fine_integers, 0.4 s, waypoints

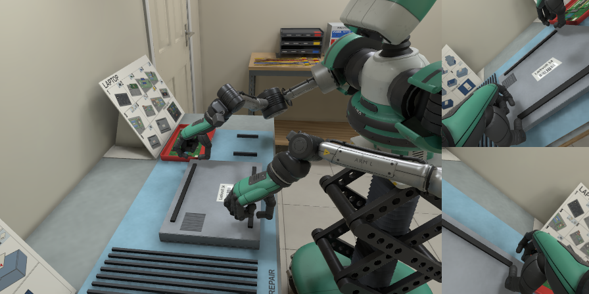R 610 -49 860, 5 2 -100, 97 -25 4, 16, tips 17 25 106, 17 68 107, 6 43 74, -10 41 65, -21 39 59. L 493 231 858, 2 2 -100, -97 25 -1, 16, tips 18 -25 107, 17 -69 108, 7 -43 74, -10 -41 64, -22 -40 59. Base. Camera 606 769 1330, -9 -88 -47, -99 11 -2
60956,-4915,85955,24720,19134,721,1564,1741,2528,10613,1741,6839,10732,645,4346,7368,-1004,4115,6450,-2106,3873,5857,49292,23067,85770,-19063,24660,15,1619,1757,-2494,10675,1732,-6878,10814,664,-4348,7360,-1002,-4067,6413,-2168,-3960,5864,0,0,0

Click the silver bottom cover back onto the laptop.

59002,-6330,91023,24728,19144,703,2418,1626,1952,10608,1625,7420,10734,645,4338,7427,-1004,4015,6550,-2114,3870,5930,49109,24448,90447,-19059,24670,14,2451,1644,-1936,10674,1617,-7435,10816,664,-4316,7343,-1001,-4063,6553,-2068,-3860,5983,-3,-11,-1
